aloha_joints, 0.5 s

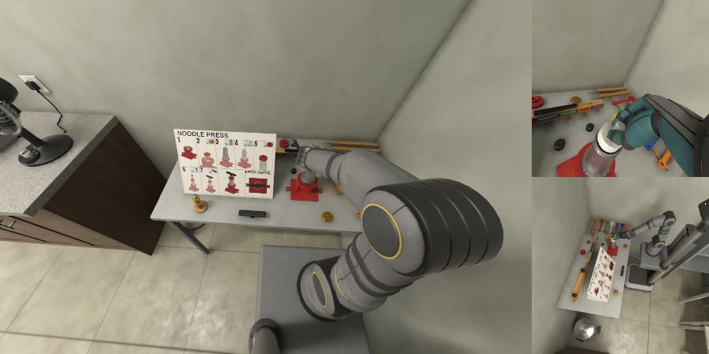R joints -15 -1 -3 132 -70 34 135, 474 1 220, 37 13 -92, 50 -86 8, 8, tips 15 31 104, 18 51 105, 3 52 105. Torso joints 574. Base. Head 3 54. Camera 12 163 737, 59 3 -81, 5 -100 0
[-0.258, -0.012, -0.047, 2.299, -1.230, 0.596, 2.353, 0.10, 0.015, 0.031, 0.104, 0.018, 0.051, 0.105, 0.003, 0.052, 0.105, 0.574, 0.000, 0.000, 0.000, 0.051, 0.944]

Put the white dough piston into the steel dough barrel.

[-0.288, 0.054, -0.017, 2.229, -1.182, 0.734, 2.252, 0.00, 0.015, 0.039, 0.101, 0.017, 0.045, 0.103, 0.004, 0.048, 0.103, 0.574, 0.000, 0.000, 0.000, 0.049, 0.942]
